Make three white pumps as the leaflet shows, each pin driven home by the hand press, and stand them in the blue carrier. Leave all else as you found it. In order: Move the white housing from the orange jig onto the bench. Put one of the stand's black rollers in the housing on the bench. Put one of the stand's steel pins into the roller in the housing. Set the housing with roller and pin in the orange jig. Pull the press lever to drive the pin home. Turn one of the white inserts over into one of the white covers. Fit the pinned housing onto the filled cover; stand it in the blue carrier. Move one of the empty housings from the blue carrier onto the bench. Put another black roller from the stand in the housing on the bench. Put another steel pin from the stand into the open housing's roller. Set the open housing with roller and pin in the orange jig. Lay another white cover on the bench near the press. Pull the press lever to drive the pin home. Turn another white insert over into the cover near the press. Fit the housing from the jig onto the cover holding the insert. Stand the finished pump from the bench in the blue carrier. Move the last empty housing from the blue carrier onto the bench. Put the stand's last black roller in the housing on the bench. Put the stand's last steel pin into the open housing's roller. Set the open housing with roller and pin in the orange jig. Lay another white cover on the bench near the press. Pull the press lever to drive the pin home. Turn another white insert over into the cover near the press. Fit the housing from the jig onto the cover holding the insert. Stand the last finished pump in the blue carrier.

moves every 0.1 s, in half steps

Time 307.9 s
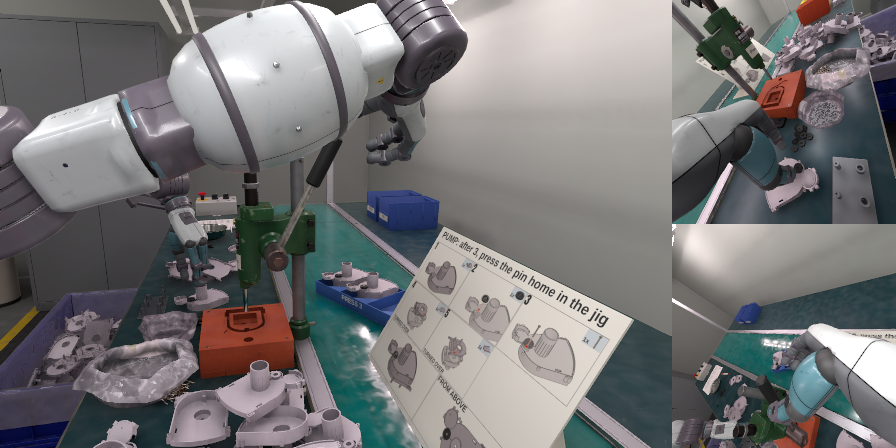C514 R504510429436542564577536553072t521511653i530604655m506604654e415517354 L404597510499600499425500566025t521473655i522408657m509446593e297522595

Lt500539498i499463496
Lt500528495i500476495
hold
hold
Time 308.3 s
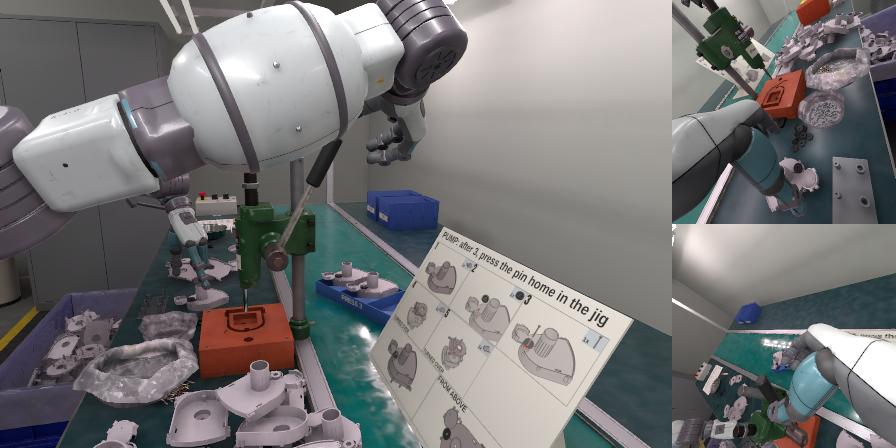C514 R504510429436542564577536553072t521511653i530604655m506604654e415517354 L404597510499600499425500566083t521512652i521371653m509446593e297522595

hold
hold
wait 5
L497496503t500491502i500503501
L493492504t500487502i500506502
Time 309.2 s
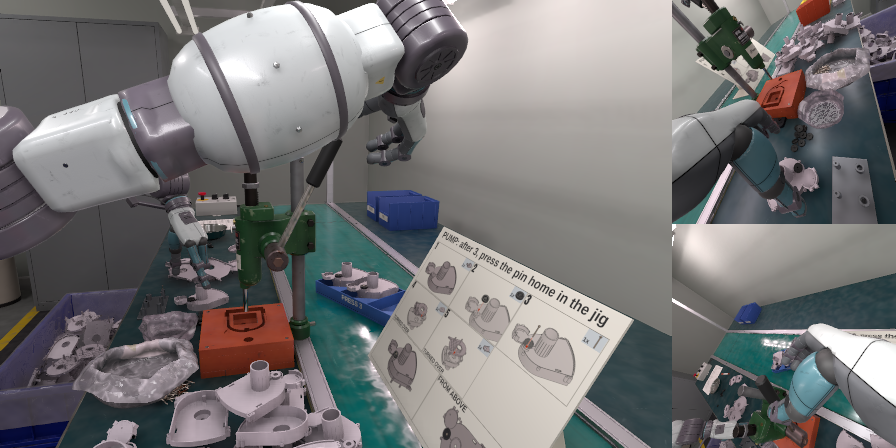C514 R504510429436542564577536553072t521511653i530604655m506604654e415517354 L404597510499600499425500566083t521512652i521371653m509446593e297522595

L490490507500502503500t500486501i500509501
L487494510501504504500t500488500i500510501
L485498514t500489500i500510500
L483502514501502504500t500490500i500509500
